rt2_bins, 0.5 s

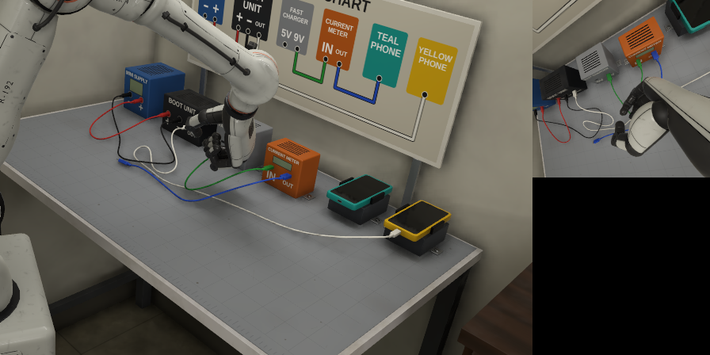R 554 303 116, -48 72 -50, 70 -3 -71, 6, tips 24 47 155, 25 86 157, 9 62 105, -14 57 93, -30 55 85. Base. Camera 60 -885 674, 45 78 -44, 89 -43 14

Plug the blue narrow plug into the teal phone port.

0 96 156 124 121 81 181 244 128 128 128 128 128 128 128 128 128 128 128 128 128 128 128 128 128 128
